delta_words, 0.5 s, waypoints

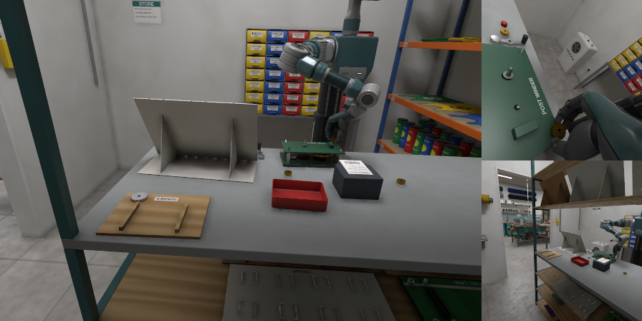R 400 372 1123, 0 100 -1, -59 0 80, 19, tips 15 30 124, 24 65 125, 6 63 125, -10 42 56, -22 42 51. Base. Camera 455, 1 39 92, 100 -2 0

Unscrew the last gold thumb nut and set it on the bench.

R right 1 ccw 61 close 16t500514496i499491498m500493498r500500500l500500500 B500500500
